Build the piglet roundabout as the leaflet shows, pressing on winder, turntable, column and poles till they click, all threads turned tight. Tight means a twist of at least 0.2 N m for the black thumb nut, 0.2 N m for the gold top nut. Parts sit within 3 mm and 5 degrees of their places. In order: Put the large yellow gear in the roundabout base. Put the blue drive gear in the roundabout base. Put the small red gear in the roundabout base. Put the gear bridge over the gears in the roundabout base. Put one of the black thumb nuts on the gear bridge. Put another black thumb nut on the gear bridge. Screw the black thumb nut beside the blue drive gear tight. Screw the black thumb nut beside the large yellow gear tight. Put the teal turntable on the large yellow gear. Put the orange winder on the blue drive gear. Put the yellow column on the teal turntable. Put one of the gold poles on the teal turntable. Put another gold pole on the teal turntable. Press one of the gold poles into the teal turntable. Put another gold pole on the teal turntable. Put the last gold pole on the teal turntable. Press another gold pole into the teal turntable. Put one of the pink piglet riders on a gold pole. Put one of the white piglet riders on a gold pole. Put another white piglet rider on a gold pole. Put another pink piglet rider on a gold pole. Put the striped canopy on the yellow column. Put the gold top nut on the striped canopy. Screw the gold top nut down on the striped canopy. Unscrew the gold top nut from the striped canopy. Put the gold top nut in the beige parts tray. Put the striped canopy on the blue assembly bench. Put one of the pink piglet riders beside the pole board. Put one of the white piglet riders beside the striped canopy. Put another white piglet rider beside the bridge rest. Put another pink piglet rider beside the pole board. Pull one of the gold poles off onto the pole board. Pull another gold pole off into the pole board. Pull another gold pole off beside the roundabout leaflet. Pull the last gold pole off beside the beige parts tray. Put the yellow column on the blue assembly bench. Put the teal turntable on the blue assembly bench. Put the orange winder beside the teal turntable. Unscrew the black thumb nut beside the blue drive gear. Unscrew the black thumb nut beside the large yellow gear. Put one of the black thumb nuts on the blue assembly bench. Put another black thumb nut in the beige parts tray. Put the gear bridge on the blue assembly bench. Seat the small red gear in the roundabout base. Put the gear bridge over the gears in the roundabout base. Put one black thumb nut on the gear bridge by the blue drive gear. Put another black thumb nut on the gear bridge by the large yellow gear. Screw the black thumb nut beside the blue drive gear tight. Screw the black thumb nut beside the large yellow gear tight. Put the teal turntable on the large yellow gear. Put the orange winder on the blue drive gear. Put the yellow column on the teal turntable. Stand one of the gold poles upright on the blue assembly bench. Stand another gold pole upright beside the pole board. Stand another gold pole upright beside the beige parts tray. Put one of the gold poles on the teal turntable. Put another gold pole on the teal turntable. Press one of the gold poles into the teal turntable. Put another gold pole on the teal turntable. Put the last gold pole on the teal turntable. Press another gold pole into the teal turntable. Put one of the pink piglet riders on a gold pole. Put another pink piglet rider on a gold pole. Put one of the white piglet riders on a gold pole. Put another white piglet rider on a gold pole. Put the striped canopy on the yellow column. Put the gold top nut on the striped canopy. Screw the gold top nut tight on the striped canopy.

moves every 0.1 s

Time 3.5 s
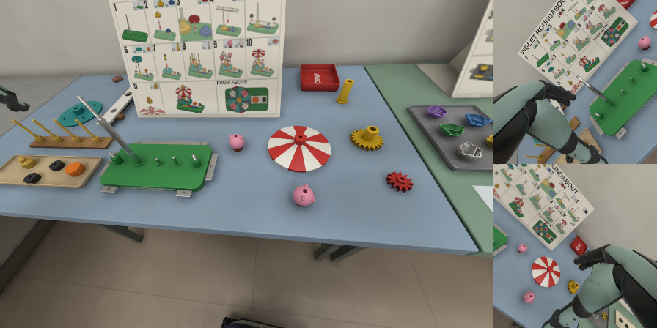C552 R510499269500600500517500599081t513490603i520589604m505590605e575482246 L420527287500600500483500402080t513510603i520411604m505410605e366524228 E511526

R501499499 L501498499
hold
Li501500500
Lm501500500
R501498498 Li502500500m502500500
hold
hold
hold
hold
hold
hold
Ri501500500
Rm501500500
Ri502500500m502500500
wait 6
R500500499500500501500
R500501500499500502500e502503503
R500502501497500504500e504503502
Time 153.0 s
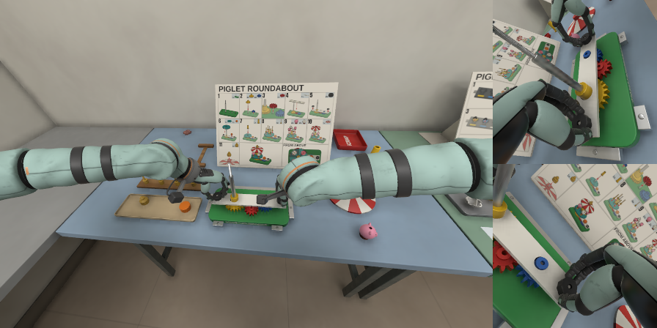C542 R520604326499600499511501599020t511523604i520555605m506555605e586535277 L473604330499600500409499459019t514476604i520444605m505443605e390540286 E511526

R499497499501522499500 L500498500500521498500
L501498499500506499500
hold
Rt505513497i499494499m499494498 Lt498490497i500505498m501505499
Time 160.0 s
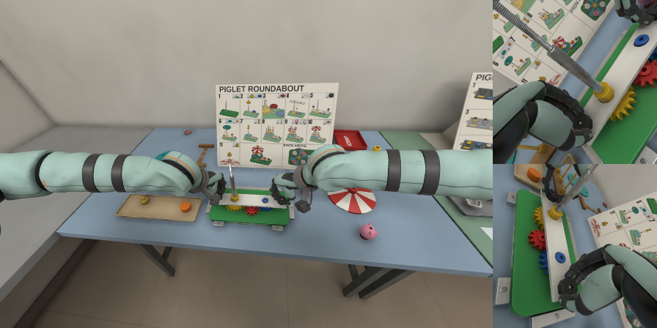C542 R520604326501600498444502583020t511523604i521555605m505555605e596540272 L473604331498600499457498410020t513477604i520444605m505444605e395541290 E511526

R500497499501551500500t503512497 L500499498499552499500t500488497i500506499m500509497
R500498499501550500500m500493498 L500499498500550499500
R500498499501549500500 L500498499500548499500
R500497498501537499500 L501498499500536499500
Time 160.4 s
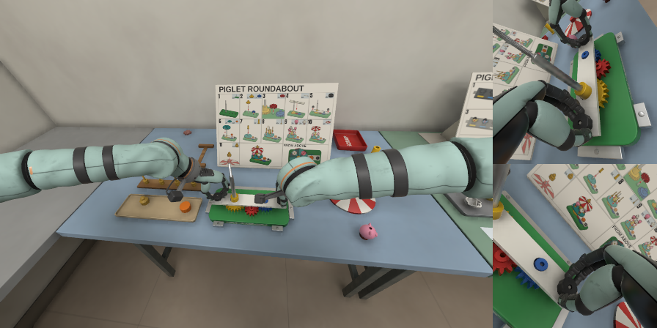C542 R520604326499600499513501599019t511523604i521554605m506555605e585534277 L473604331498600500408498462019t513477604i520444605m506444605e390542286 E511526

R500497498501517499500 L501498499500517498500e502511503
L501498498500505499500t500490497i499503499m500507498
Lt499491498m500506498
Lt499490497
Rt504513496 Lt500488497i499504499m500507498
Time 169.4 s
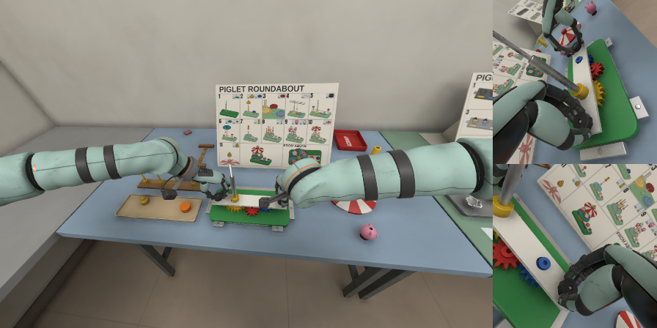C542 R520604326500600500505500600018t511523604i521553605m505555605e585533277 L473604331501600501405501470018t512475604i521444605m504445605e390544286 E511526

R501497498500520500500t504517495i498490497m500490496
Rt505520494i497489496m500489495
Rt507522492i497487495m499487494
R501498498t507523492
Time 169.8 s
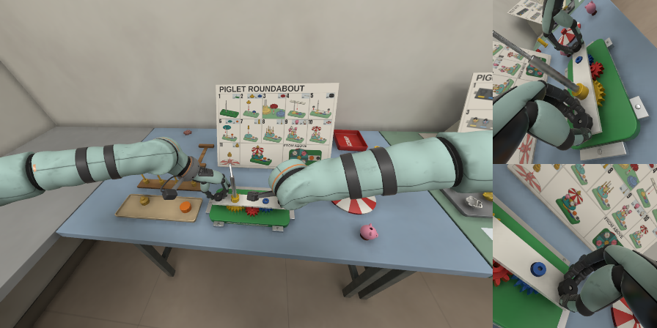C542 R520604325500600500522500598018t510523604i521553605m506555605e581532278 L473604331500600501405501470018t512475604i521444605m504445605e390544286 E511526

Rt505518495i498490497m499490496
R501498498500497500500t502506499i499497499m500497499
R501498498500492500500t500499500i500501500m501501500
R501498498500479500500t500499500i500502500m501502500
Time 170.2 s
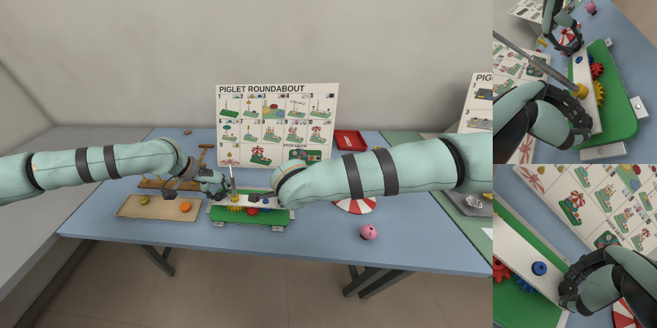C542 R520604326500600501516499599020t510522604i521554605m505556606e582532278 L473604331500600501405501470018t512475604i521444605m504445605e390544286 E511526

R501498498500464500500t500498500i500502500m501502500
R501498498499458501500t500498500i500502500m500502500 Lt493477491i497515495
R502498498500457501500t500495500i500507500m500505500e525509488
R502499498500457501500t501496500m500503500
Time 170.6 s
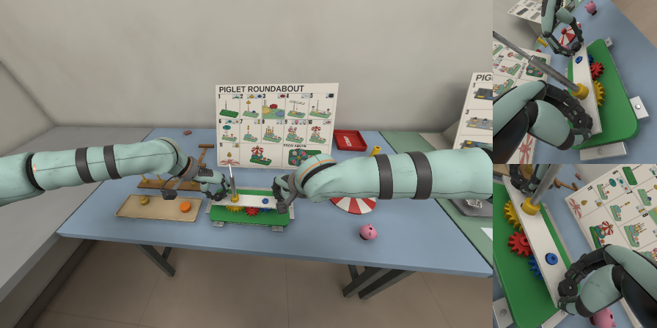C542 R520604325501600500459500591027t510519604i521557606m506559606e594537273 L473604331500600501405500470018t512476604i520444605m504445605e390544286 E511526

R501498498500457501500t502498500i499504500m500502500
R501498500500457501500t502500500
R500498500500460502500t502501500
R499497499500475502500
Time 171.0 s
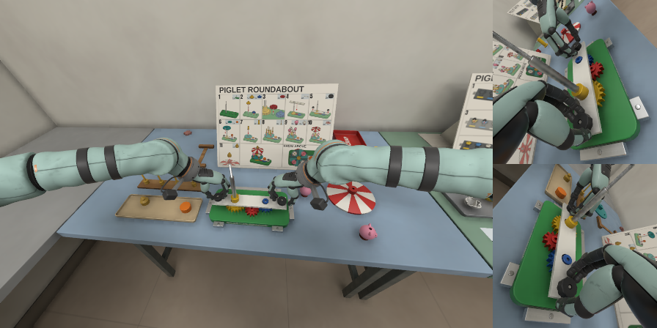C542 R520604326501600500413501549031t512517604i520561606m506561606e597542272 L473605331500600501405501470018t512476604i520445605m504445605e390544286 E511526

R500498499501491501500
hold
R500498498500500501500
hold
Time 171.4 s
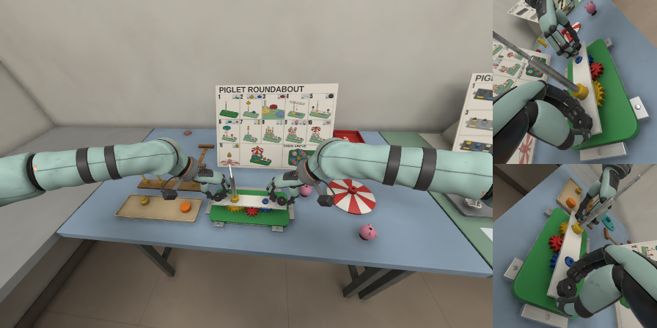C542 R520604326500600500409500542031t512518604i520561606m506561606e597544272 L473605331500600501405500470018t512476604i520445605m504445605e390544286 E511526

hold
R501498499t500502500i500496500m500497500
Rt500505500i500494500m500494500
R501498498i500494500
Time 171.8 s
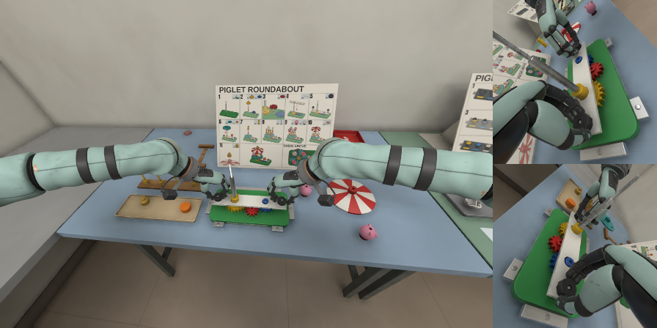C542 R520604326500600500409500542024t512520604i520557606m506557606e597544272 L473605331500600501405500470018t512476604i520445605m504445605e390544286 E511526

R501498498500502499500t500504501i500494500m500494500
R501498498500512499500t500499500i500498500
R500498498500523500500t501508498i499495498m499495498
R500499498500528500500t502518494i499491497m499491496
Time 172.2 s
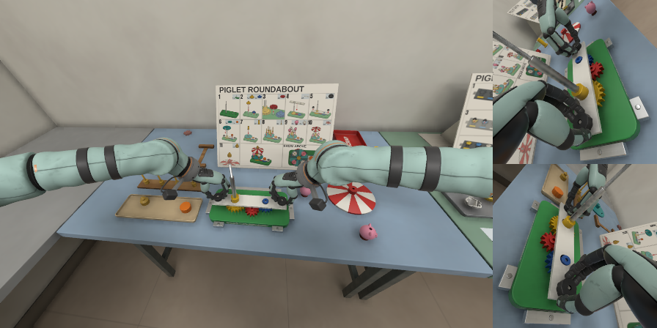C542 R520604326500600500422501562021t511521604i520554605m506555606e597540272 L473605331500600501405500470018t512476604i520445605m504445605e390544286 E511526

R501499498500529500500t504526491i498488496m499488494
R501498498500531500500t505524491
R501498499500533500500t505518495i498492498m499489496
R501498499501534500500t506519494i498491497m499487495
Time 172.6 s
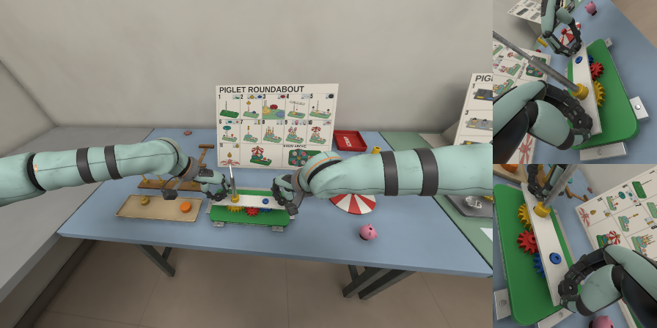C542 R520604326500600500459500591019t509523604i520553605m505556606e594534273 L473605331500600501405501470018t512476604i520444605m504445605e390544286 E511526

R502498499501535500500t508521493i498490497m499486494
R501498499500535500500t509524491i498488496m499486494
R501498498500533500500
R501498498500521500500t511523491
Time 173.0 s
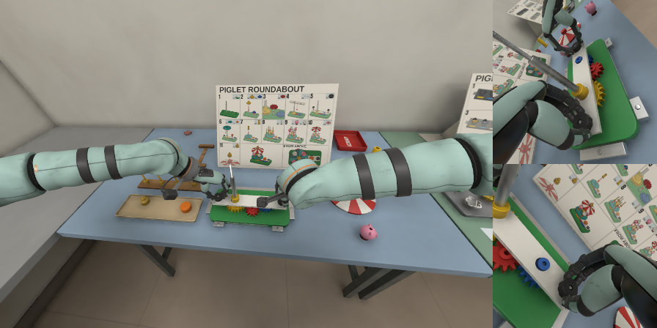C542 R520604326500600500505500600017t506524603i521552605m504555605e585532277 L473605331500600501405501470018t512476604i520444605m504445605e390544286 E511526

Rt512523492m500486494
Lt495477490
Rt514523492
R502498498t511518494i497492497m500489495 Lt496482494i498512496m501508497
Rt504506499i499497499m500496499 Lt498494499i499504499m501503499
R502497498t500499500i500501500m499500500 Lt500501500i500499500m500499500
Rt500499500i500501500m499501500 Lt500501500i500499500
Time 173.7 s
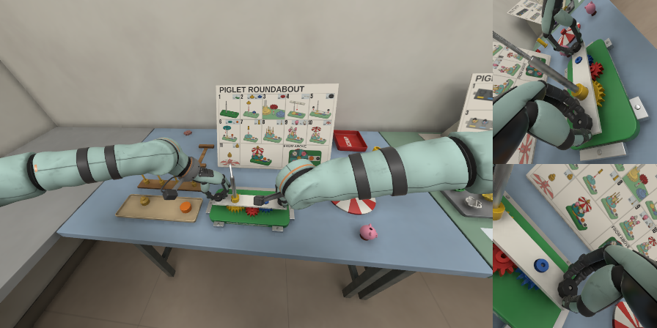C542 R520604326500600500508500600019t506523604i522553605m505556606e583531277 L473604331500600501405500470020t512477605i520443605m504445605e390544286 E511526

Rt500498500i500502500m500502500 Lt499502500i500498500m500498500
Rt500498500i500502500m500502500 Lt499502500i500498500m500498500
Rt501495500i499505500m500505500 Lt499506500i500495500m500494500
Rt504495500i499507499 Lt500505500i500497500m501494500
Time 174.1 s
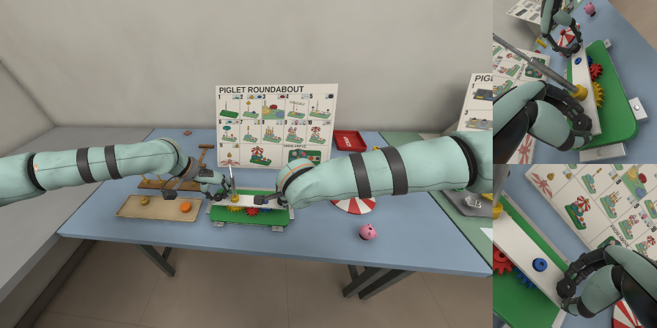C542 R520604326500600500508500600025t506520604i522557605m505559606e583531278 L473604331500600500404500470026t512480605i520440605m504441605e390544287 E511526

R500499499t505496501i498506500 Lt501504500m501496500
Rt505498501i499503500m501501499 Lt501501500m501500500
hold
Rt502500500
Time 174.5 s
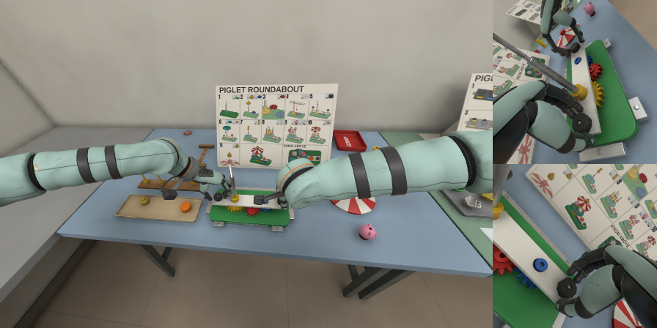C542 R520604326500600500508500600033t511516605i520562605m505561605e583531278 L473605331500600500404500471032t512483605i520439605m505438605e390544287 E511526

R501496498 L501495499
R501485499 L501483499
R504474499 L499473500500499500500
R519477501501503502500 L491474506499493499500
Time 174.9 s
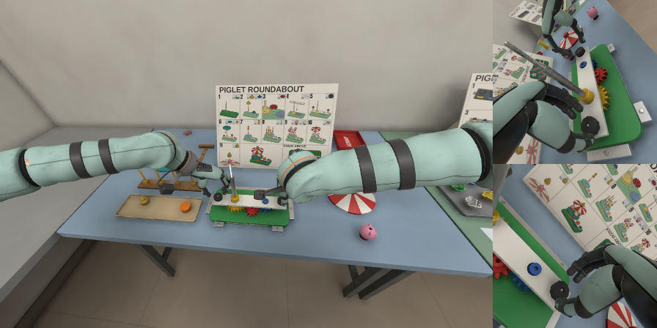C542 R521598326500600500508500600033t512517604i520562605m505562605e584527276 L473598331500600500405500470032t512483605i520439605m505438605e390542286 E511526

R537486504502506504500 L483481513497486498500
R547493506502508505500 L480487517497483498500
R552498507502508504500 L479491518497482498500
R553500507502508504500e533504477 L478492518497482497500
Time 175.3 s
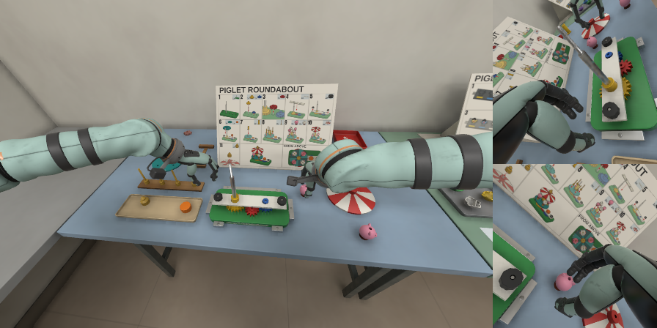C542 R539595329494600503519498598033t512517604i520562605m505562605e599528268 L464593338504600496414501448032t512483605i520439605m505438605e386539282 E511526

R552499506502508505500 L476492518498482497500
R551498506502508505500 L477492517498482498500e497493495
R552499507502508505500 L478492517497482498500
R553500507502509505500 L477492518498481497500
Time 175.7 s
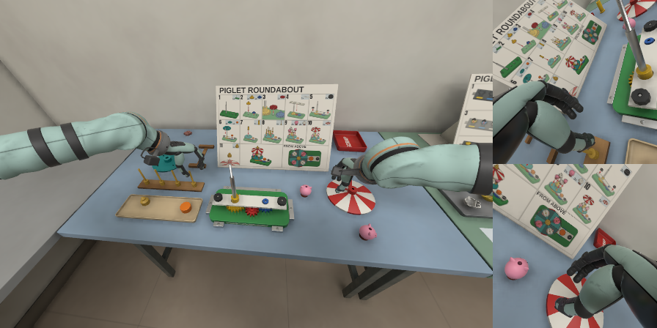C542 R562596332486599507531497595033t512517604i520562605m505562605e612530256 L454590347510599493432502427032t512483605i520439605m505438605e384536279 E511526

R552501506502509504500 L477495518498482497500
R551499506502508504500 L477496518498482497500
R551499507502508505500 L477497517499482497500
R552499507503508505500 L477498517499482497500
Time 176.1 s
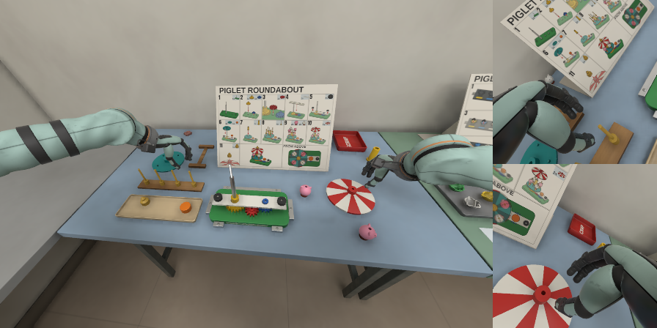C542 R585596336480597512543498590033t512517604i520562605m505562605e620532246 L444589355517598494455502411032t512483605i520439605m505438605e383536278 E511526

R552499506503508504500 L478499517499482497500
R551499506502508504500e505504493 L478500517499482497500
R551499506502509505500e503502495 L477502517500481497500
R551500506503509505500 L477504517500481497500
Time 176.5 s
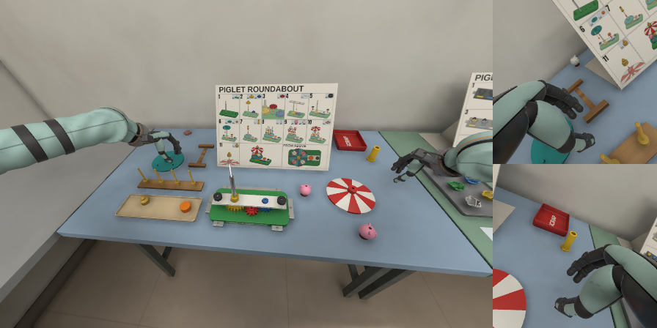C542 R607596339475595518554499584033t512517604i520562605m505562605e623533241 L434589363523597497482501402032t512483605i520439605m505438605e383536278 E511526

R552499506503508504500 L477505517500482496500
R551499506502508504500 L478507516501482496500
R546499506502508504500 L478508516501482497500
R528499503502505502500 L478509516501482497500
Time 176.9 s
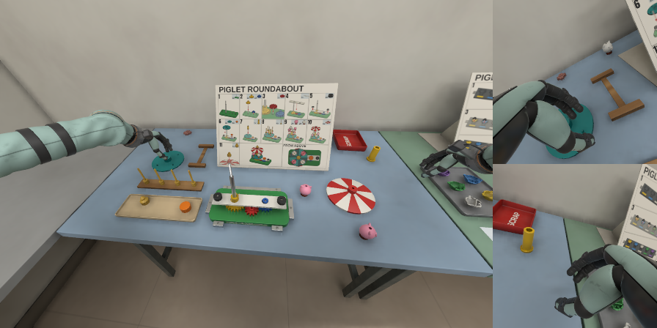C542 R630596342470592524564500577033t512517604i520562605m505562605e623537241 L424593372529596504510502401032t512483605i520439605m505438605e384538279 E511526

L478509516501482496500e507503509
L478508516501482496500
R499498499 L478508516501482497500
L478509516501482497500
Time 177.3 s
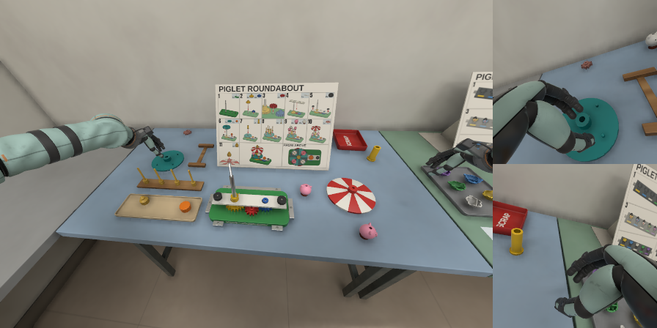C542 R632596342471592526565500576033t512517604i520562605m505562605e624537241 L414597380532594513537501407032t512483605i520439605m505438605e386539282 E511526

L480509516501482497500
L486512513501486498500
L492513509501491499500
L497508505501495499500
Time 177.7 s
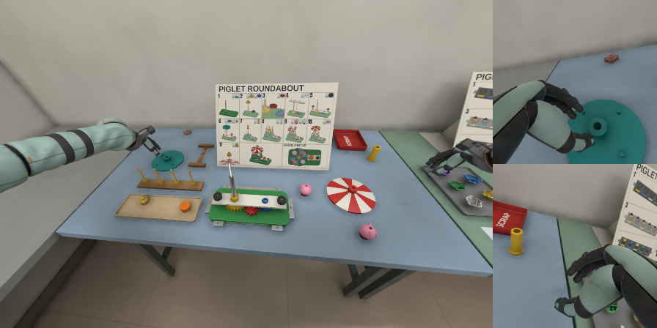C542 R632596342471592526565500576033t512517604i520562605m505562605e623537241 L408602386532592521555499417032t512483605i520439605m505438605e390543286 E511526

hold
hold
hold
hold
R499499499
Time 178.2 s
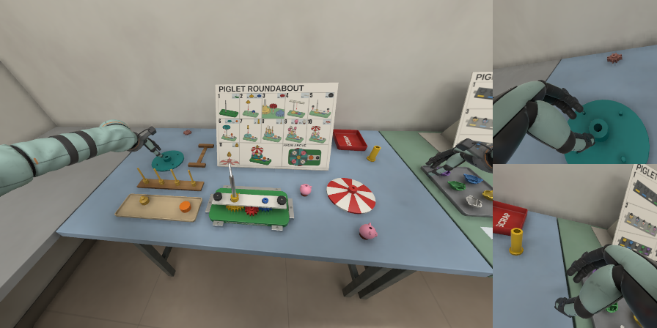C542 R632596342471592526565500576033t512517604i520562605m505562605e623537241 L408603387532592522557499418032t512483605i520439605m505438605e390543287 E511526

R498499499 L500498498
hold
R499498499
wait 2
Lt500505500i500495500m500495500
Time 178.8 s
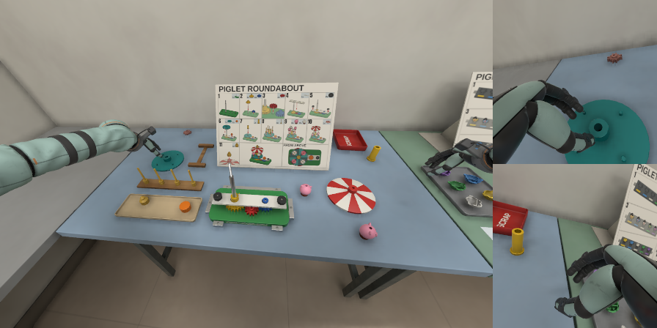C542 R632596343471592526565500576033t512517604i520562605m505562605e623537241 L408603387532592522557499418032t512483605i520439605m505438605e390543287 E511526

L500498499
hold
hold
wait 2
L502501499
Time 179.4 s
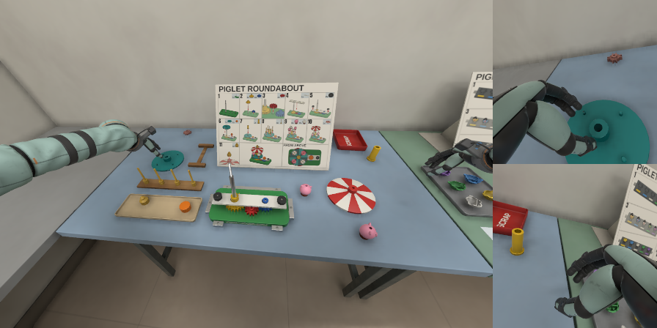C542 R632596343471592526565500576033t512517604i520562605m505562605e623537241 L408603387532592522557500418041t512488605i520434605m505434605e390543287 E511526

L506508501
L507513502
L507515503
L506513503501500501500
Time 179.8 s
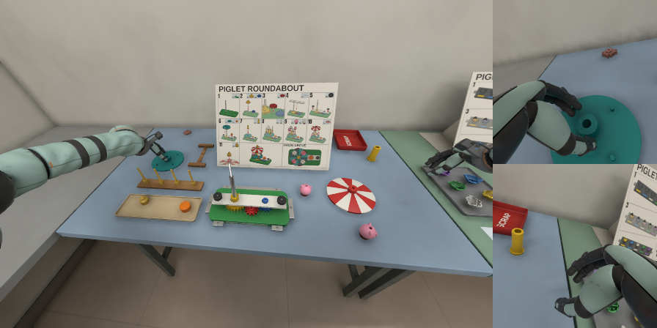C542 R632596343471592525565500576033t512517604i520562605m505562605e623537241 L411610388532592522557500418041t512488605i520434605m505433605e392546289 E511526

L504510501
L502505500
hold
hold
hold
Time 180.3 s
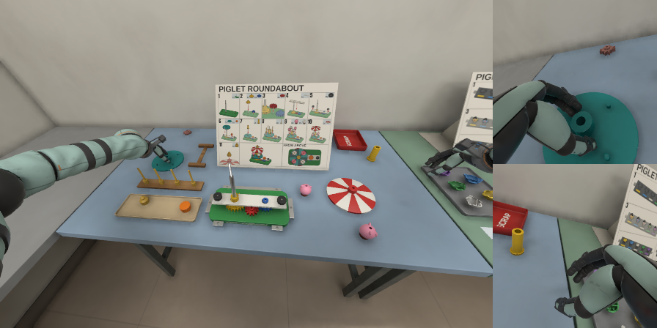C542 R632596343471592526565500576033t512517604i520562605m505562605e623537241 L411612389532592522557500418041t512488605i520434605m505434605e394548290 E511526

Lt501493500i500505500m500505500
hold
Li500506500m500505500
Lt500495500i500506500m500505500
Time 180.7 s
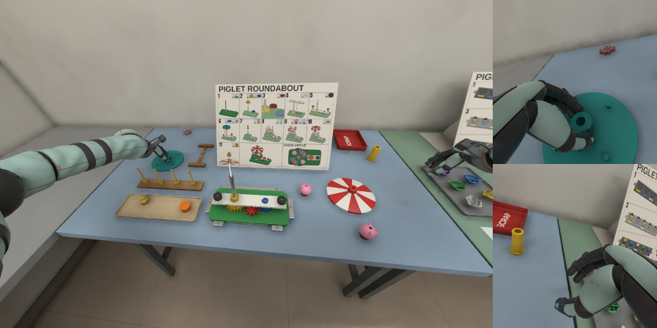C542 R632596343471592526565500576033t512517604i520562605m505562605e623538241 L411612389532592522557501418030t513481605i520439605m505438605e394548290 E511526

Lt500495500i500506500m500505500
Li500506500m500505500
Lt500500499i499501500m500505500
Lt500499500i499502500m500501500
Lt500492498i499505499m500502499
Lt501485496i499508498m500504498
Lt502481494i499509497m500507497
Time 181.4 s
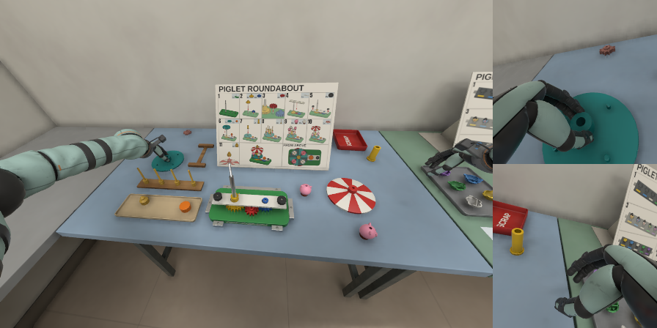C542 R632596343471592526565500576033t512517604i520562605m505562605e623537241 L411612389532592522557500418022t512478604i520444606m505443605e394548290 E511526

Lt502482495i499509497
L500492499t501488497i499507498m500505498
L500479498
L506469494500503500500
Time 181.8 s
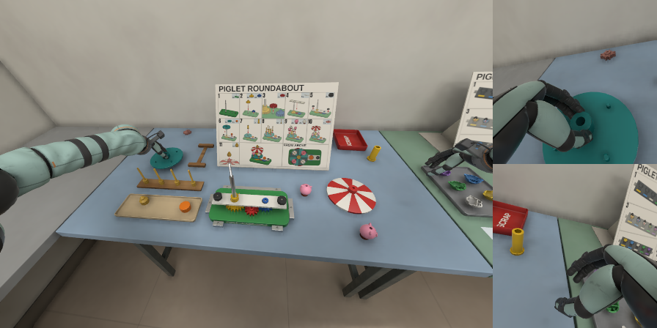C542 R632596342471592525565500576033t512517604i520562605m505562605e623537240 L412607388532592522556501417022t512478604i520443605m505443605e393546289 E511526

L513466488500509500500t502487497
L520469483500514500500t502485496i499508498m500506498
L525476480500516500500t502484496i499509498m500507498e492488490
L526479479500518499500t502483495e494489493
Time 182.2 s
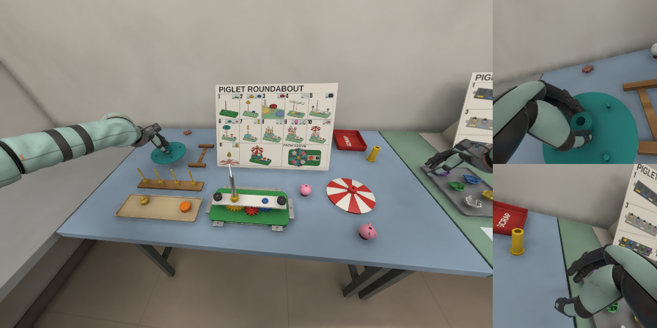C542 R632596343471592526565500576033t512517604i520562605m505562605e623538241 L421595381535592516538501407022t512478604i521443606m506443605e388540285 E511526

L527480478499518499500i498510497
L527481478499518500500
L527480478500518500500
L527480478500518499500
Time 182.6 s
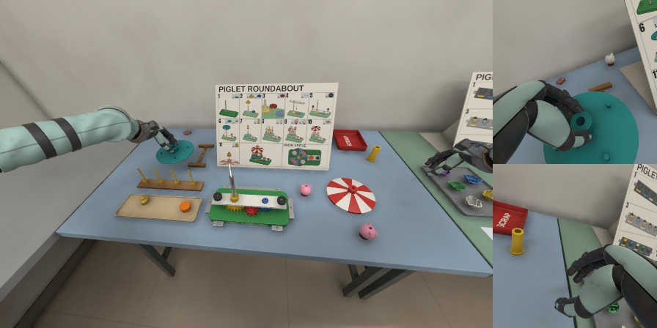C542 R632596343471592526565500576033t512517604i520562605m505562605e623538241 L433587372538592506512501401022t512478604i520444605m506443605e385536280 E511526

L527479479500519499500
L527480479499519500500
L527480479499518500500
L528480478500518499500
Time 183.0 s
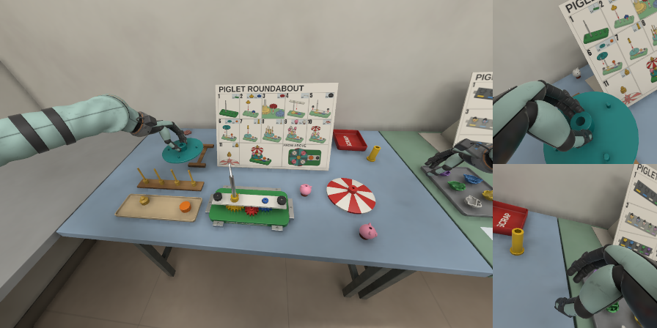C542 R632596343471592526565500576033t512517604i520562605m505562605e623538241 L445579362538592495484501401022t512478604i520444605m506443605e384534279 E511526

L528480478500518499500
L527481479499518500500
L527481479499519500500
L528480479500519499500
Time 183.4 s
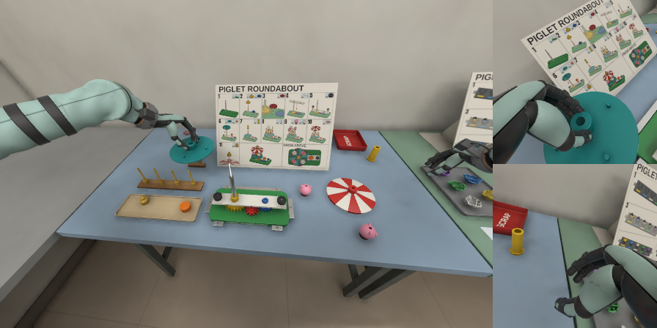C542 R632596343471592526565500576033t512517604i520562605m505562605e623538241 L457571353535593484458500409022t512478604i520444605m506443605e385533280 E511526

L528480478500518499500e509497509
L528481478500518500500e510496510
L528481478500518500500e512498513
L528485478499518499500e512500513
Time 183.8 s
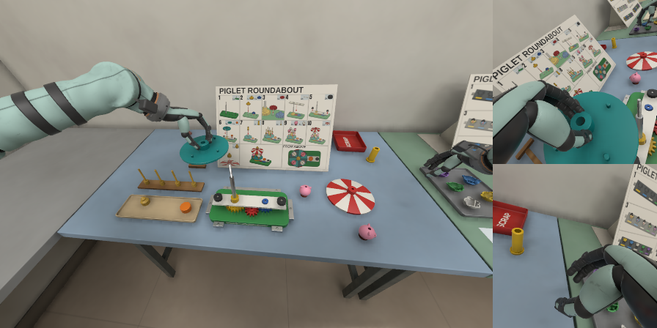C542 R632597343471592526565500576033t512517604i520562605m505562605e623538242 L469564344529593476435501424022t512478604i520444605m506443605e389532284 E511526

L528487478499518499500
L529489477500518500500
L530491476500518500500
L526497479500515499500
